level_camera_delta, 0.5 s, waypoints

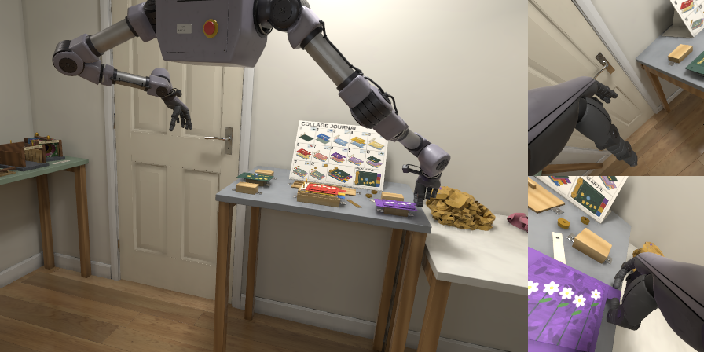R 586 372 1200, 0 100 1, 38 -1 92, 8, tips 15 29 108, 22 61 110, 5 44 70, -11 41 62, -27 38 57. L -350 184 1509, 0 100 0, -42 0 -91, 96, tips 15 12 123, 26 -105 124, 5 -106 125, -16 -106 122, -40 -102 103. Base. Camera 400, 2 24 97, 100 -7 0

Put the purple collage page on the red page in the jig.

R501464500500500500492t501505498i500496498m500500497r500501497l500501498 L500500500 B500500500
